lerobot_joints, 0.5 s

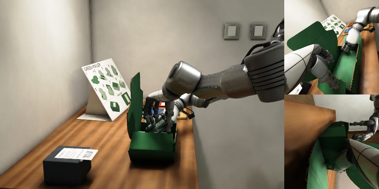R joints 25 38 -50 105 34 -28 -47, 650 -92 26, 75 10 -66, -5 99 10, 0, tips 17 41 133, 25 54 134, 5 55 136, -12 56 131. L joints 59 58 -79 118 39 -35 46, 608 92 133, 8 -17 -98, -68 72 -17, 67, tips 10 4 135, 25 -77 135, 6 -80 135, -12 -79 131. Torso joints 779. Base. Camera 538 1118 463, 12 -97 -22, -99 -13 -1
{"right_j1.pos": 25.0, "right_j2.pos": 37.9, "right_j3.pos": -49.8, "right_j4.pos": 104.7, "right_j5.pos": 34.2, "right_j6.pos": -28.0, "right_j7.pos": -47.4, "right_grip.pos": 0, "right_thumb_x.pos": 17.1, "right_thumb_y.pos": 41.3, "right_thumb_z.pos": 133.2, "right_index_x.pos": 24.8, "right_index_y.pos": 54.3, "right_index_z.pos": 134.0, "right_middle_x.pos": 5.3, "right_middle_y.pos": 54.9, "right_middle_z.pos": 135.7, "right_ring_x.pos": -11.8, "right_ring_y.pos": 56.4, "right_ring_z.pos": 131.1, "left_j1.pos": 58.6, "left_j2.pos": 58.3, "left_j3.pos": -78.7, "left_j4.pos": 117.8, "left_j5.pos": 39.3, "left_j6.pos": -34.6, "left_j7.pos": 46.4, "left_grip.pos": 64, "left_thumb_x.pos": 9.5, "left_thumb_y.pos": 4.4, "left_thumb_z.pos": 134.6, "left_index_x.pos": 25.0, "left_index_y.pos": -77.0, "left_index_z.pos": 135.5, "left_middle_x.pos": 6.5, "left_middle_y.pos": -79.8, "left_middle_z.pos": 134.8, "left_ring_x.pos": -11.5, "left_ring_y.pos": -79.2, "left_ring_z.pos": 131.3, "t1.pos": 779.1, "forward.pos": 0.0, "left.pos": 0.0, "turn_left.pos": 0.0}

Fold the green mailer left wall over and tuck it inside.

{"right_j1.pos": 25.2, "right_j2.pos": 37.7, "right_j3.pos": -50.0, "right_j4.pos": 103.7, "right_j5.pos": 35.0, "right_j6.pos": -27.9, "right_j7.pos": -47.6, "right_grip.pos": 0, "right_thumb_x.pos": 20.0, "right_thumb_y.pos": 67.9, "right_thumb_z.pos": 121.3, "right_index_x.pos": 22.2, "right_index_y.pos": 42.1, "right_index_z.pos": 127.9, "right_middle_x.pos": 6.1, "right_middle_y.pos": 44.6, "right_middle_z.pos": 130.3, "right_ring_x.pos": -11.2, "right_ring_y.pos": 52.7, "right_ring_z.pos": 129.9, "left_j1.pos": 78.0, "left_j2.pos": 63.7, "left_j3.pos": -96.2, "left_j4.pos": 111.5, "left_j5.pos": 99.8, "left_j6.pos": -12.4, "left_j7.pos": -14.2, "left_grip.pos": 55, "left_thumb_x.pos": 11.0, "left_thumb_y.pos": -5.2, "left_thumb_z.pos": 133.9, "left_index_x.pos": 24.9, "left_index_y.pos": -77.2, "left_index_z.pos": 135.7, "left_middle_x.pos": 6.5, "left_middle_y.pos": -77.8, "left_middle_z.pos": 135.2, "left_ring_x.pos": -11.5, "left_ring_y.pos": -78.6, "left_ring_z.pos": 131.3, "t1.pos": 772.7, "forward.pos": 0.0, "left.pos": 0.1, "turn_left.pos": 0.0}
